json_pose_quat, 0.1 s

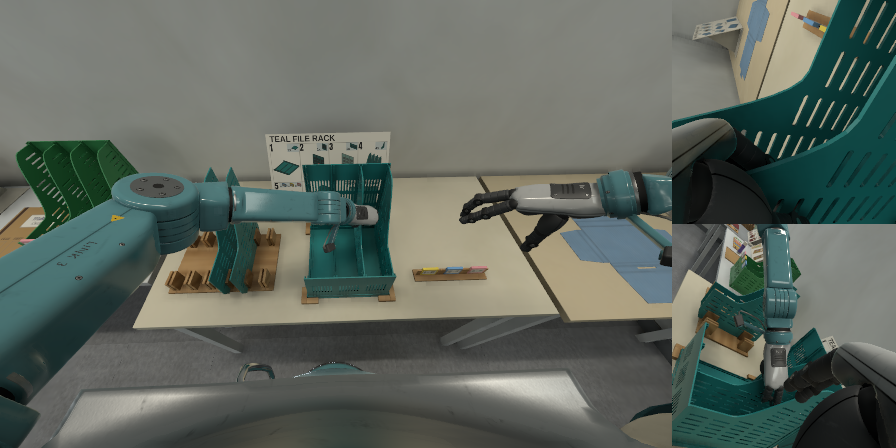R 347 -309 340, 10 15 -98, 48 86 18, 96, tips 15 -12 123, 21 106 124, 4 106 125. L 532 -89 140, 50 4 -86, -10 100 -1, 3, tips 15 -37 125, 22 -54 126, 4 -56 125. Base. Camera 118 -3 680, 60 -2 -80, -4 -100 0
{"right": {"position": [0.347, -0.309, 0.340], "rotation": [0.032, 0.252, 0.963, 0.086], "gripper": 0.096, "thumb": [0.015, -0.012, 0.123], "index": [0.021, 0.106, 0.124], "middle": [0.004, 0.106, 0.125]}, "left": {"position": [0.532, -0.089, 0.140], "rotation": [0.262, -0.049, 0.964, 0.006], "gripper": 0.003, "thumb": [0.015, -0.037, 0.125], "index": [0.022, -0.054, 0.126], "middle": [0.004, -0.056, 0.125]}, "base": [0.000, 0.000, 0.000]}

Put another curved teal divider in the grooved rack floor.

{"right": {"position": [0.348, -0.309, 0.340]}, "left": {"position": [0.532, -0.089, 0.141], "gripper": 0.018, "thumb": [0.015, -0.029, 0.124], "index": [0.022, -0.063, 0.125], "middle": [0.004, -0.064, 0.125]}}
